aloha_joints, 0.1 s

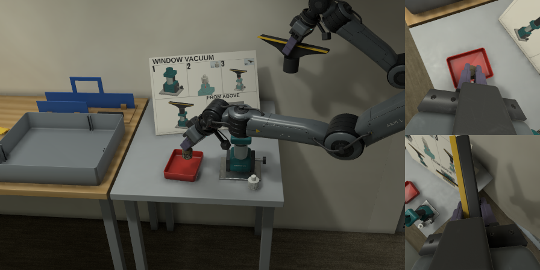R joints 38 -3 -14 93 1 -105 14, 647 -133 313, 45 0 -89, 0 -100 0, 38. L joints 39 2 15 54 -5 -55 -11, 758 336 109, 61 -2 -79, -2 -100 0, 14. Torso joints 493. Camera 16 1157 878, 53 -64 -55, -79 -62 -3
[0.676, 0.039, 0.254, 0.942, -0.086, -0.968, -0.198, 0.15, 0.663, -0.047, -0.251, 1.628, 0.011, -1.825, 0.247, 0.40, 0.493]

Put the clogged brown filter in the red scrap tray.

[0.677, 0.042, 0.253, 0.903, -0.085, -0.929, -0.200, 0.01, 0.664, -0.047, -0.251, 1.628, 0.011, -1.826, 0.247, 0.30, 0.493]
